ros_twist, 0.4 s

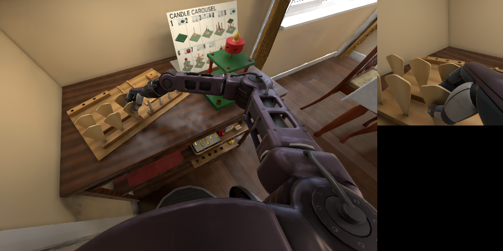R 492 134 94, -39 59 -71, 78 61 8, 8, tips 13 28 104, 18 49 105, 4 48 105, -11 44 102, -24 47 92. Base. Camera 120 -16 484, 53 -12 -84, -22 -98 0

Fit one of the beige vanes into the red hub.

twist: {linear: {x: -0.001, y: 0.000, z: 0.012}, angular: {x: 0.00, y: 0.00, z: 0.00}}
gripper: {position: 0.000}
thumb: {thumb_x: 0.000, thumb_y: 0.009, thumb_z: 0.000}
index: {index_x: 0.000, index_y: -0.011, index_z: 0.000}
middle: {middle_x: 0.000, middle_y: -0.011, middle_z: 0.000}
ring: {ring_x: 0.000, ring_y: -0.002, ring_z: 0.000}
little: {little_x: 0.000, little_y: 0.000, little_z: 0.000}
cmd_vel: {linear: {x: 0.000, y: 0.000}, angular: {z: 0.000}}
